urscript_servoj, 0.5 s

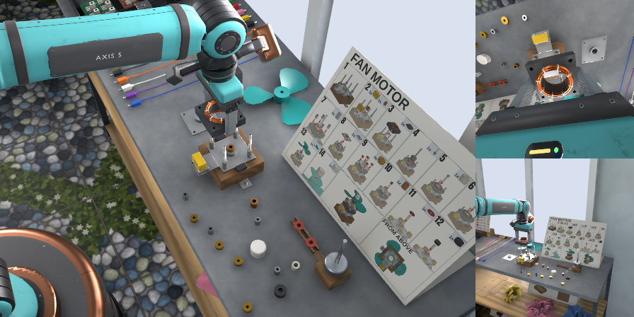R joints -13 2 100 0 79 -4, 658 137 161, -1 0 -100, -29 96 0, 78. Camera 542 -517 926, 13 57 -81, 97 -23 0
servoj([-0.2259, 0.0317, 1.7412, 0.0014, 1.3702, -0.0650])
rq_move(75)

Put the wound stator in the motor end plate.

servoj([-0.1943, 0.0554, 1.7464, -0.0025, 1.3343, -0.0869])
rq_move(98)
